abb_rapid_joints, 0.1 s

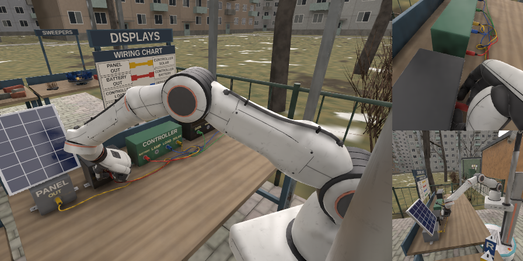R joints -51 59 63 -57 71 130, 637 507 31, 29 32 -90, 36 -91 -21, 8, tips 22 46 153, 25 89 156, 9 62 105, -14 57 94, -30 56 85. Torso joints 537. Base. Camera -142 374 594, 85 -27 -44, -31 -95 -1
MoveAbsJ [-51.1,59.5,62.7,-57.4,70.9,130.0], vmax, fine, tool0;
g_MoveTo 8.1;
Set_thumb [21.7,46.0,153.0];
Set_index [24.8,89.1,156.4];
Set_middle [8.8,61.7,104.8];
Set_ring [-14.1,57.4,93.8];
Set_little [-30.5,55.6,84.6];
Set_torso [536.6];
Set_base [0.0,0.0,0.0];

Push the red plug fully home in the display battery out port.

MoveAbsJ [-51.0,60.1,61.8,-57.4,71.0,129.8], vmax, fine, tool0;
g_MoveTo 9.1;
Set_thumb [25.3,44.7,155.3];
Set_index [24.8,88.5,156.2];
Set_middle [9.1,61.6,104.4];
Set_ring [-14.2,57.1,93.8];
Set_little [-30.1,55.6,84.7];
Set_base [0.1,0.1,0.0];
